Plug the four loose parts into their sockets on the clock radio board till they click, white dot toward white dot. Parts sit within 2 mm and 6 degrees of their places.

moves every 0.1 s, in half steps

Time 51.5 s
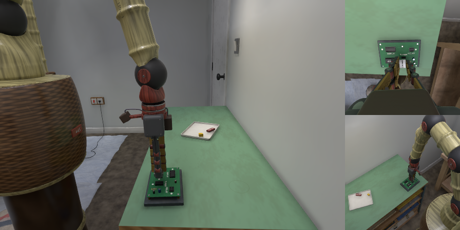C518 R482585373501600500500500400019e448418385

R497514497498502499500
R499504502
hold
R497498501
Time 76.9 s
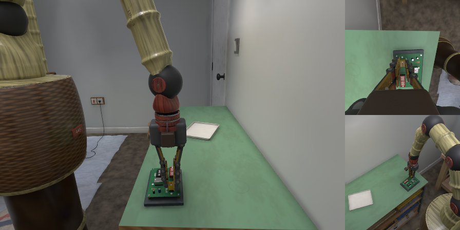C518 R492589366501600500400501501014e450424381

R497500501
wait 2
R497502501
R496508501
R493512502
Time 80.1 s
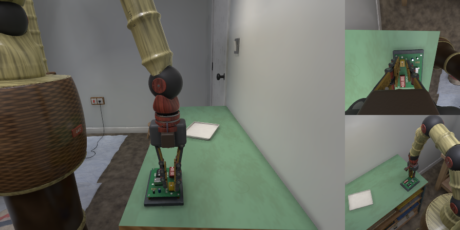C518 R492589366501600500400501501021e450424382

hold
R500496500
R500486500
R497474501
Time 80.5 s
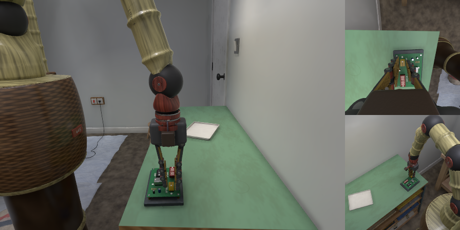C518 R492588366501600500400501501021e450424382

R495454503
R488440505500500500540
R476430509500500500540
R460432514500500500540
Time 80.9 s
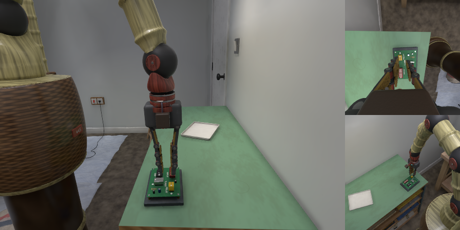C518 R488575367502600499400502501021e444413384

R453444516500500500540
R455460517501500503540
R469476511501500503540
R484488505499500502540
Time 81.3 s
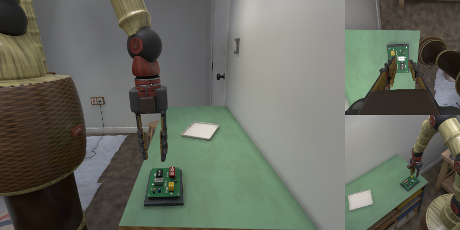C518 R480567370502600499400502501042e437404386

R491496503499500502540
R497498501502500501534
hold
R497496501500502500500
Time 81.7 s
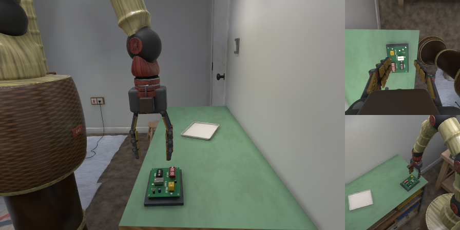C518 R480568370501600500400501501078e437404386

R496496501
hold
hold
hold
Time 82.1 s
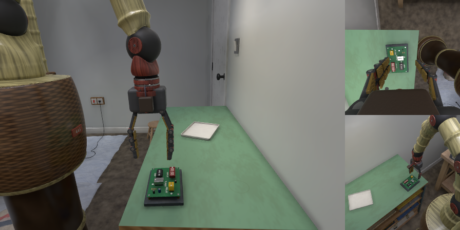C518 R480567370501600500400501502080e437404387

hold
hold
R497496501
hold
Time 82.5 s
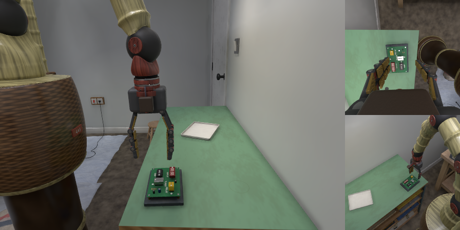C518 R480567370501600500400501502081e437404387

hold
